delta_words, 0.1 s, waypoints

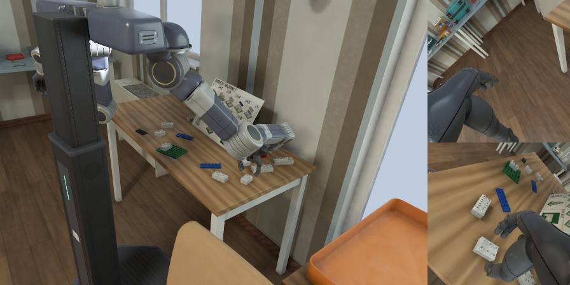R 190 707 1114, 0 100 0, -80 -1 60, 54, tips 15 12 124, 24 81 125, 6 81 125, -10 40 66, -21 39 60. L -681 498 1308, 1 100 0, 59 -1 -80, 96, tips 15 12 123, 21 -106 124, 4 -106 125, -13 -107 122, -28 -104 102. Base. Camera 765, 3 46 89, 100 -6 0

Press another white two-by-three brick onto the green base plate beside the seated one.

R down 2 tipaway 0 close 2t500503500i500498500m500498500r500500500l500500500 L left 1
